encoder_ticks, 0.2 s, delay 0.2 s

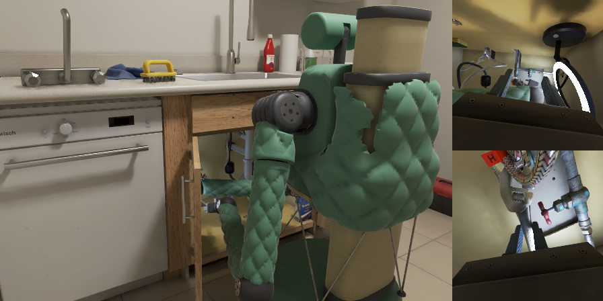R joints 34 -5 -54 63 -68 -56 19, 930 180 235, 99 -11 1, 4 27 -96, 21. L joints -18 19 -15 122 -8 -38 17, 592 194 162, 88 -14 -45, 20 98 9, 60. Torso joints 284. Base. Camera -735 932 906, 82 -50 -28, -52 -85 1
2432,1992,1430,2766,1277,1411,2260,21,1841,2261,1873,3432,1953,1621,2238,60,284,0,0,2048

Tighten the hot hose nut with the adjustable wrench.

2429,1996,1434,2771,1282,1417,2268,0,1841,2260,1873,3431,1953,1621,2238,60,284,0,0,2048
